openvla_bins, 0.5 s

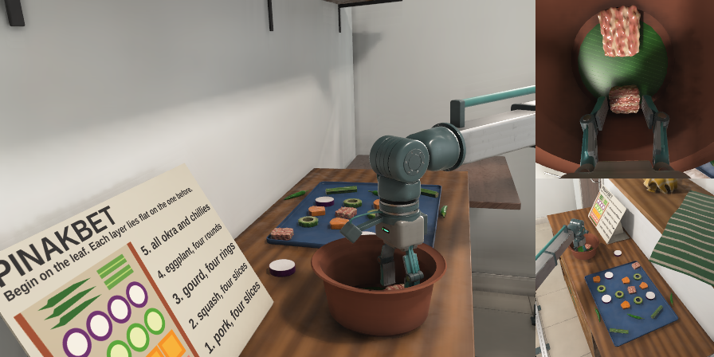R 229 187 815, 8 96 26, -37 -22 90, 55. Base. Camera 447, -8 -96 -26

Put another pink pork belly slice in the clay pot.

105 56 138 128 135 130 146 128 128 128
